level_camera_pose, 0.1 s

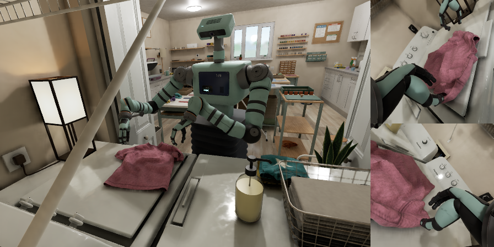R -321 384 819, -3 98 -18, -2 -18 -98, 35, tips 13 15 104, 18 63 105, 3 63 105. L -53 384 777, -9 99 -12, 76 15 63, 33, tips 13 -17 104, 18 -62 106, 3 -62 105. Base. Camera 470, -2 35 94, 100 6 0
R420596455497598482498482402035t500500500i500500500m500500500 L487596444491599488576515563033t500500500i500500500m500500500 B500500500

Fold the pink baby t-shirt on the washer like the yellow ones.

R418597454497599485499485401035 L487597444492599492578512562033
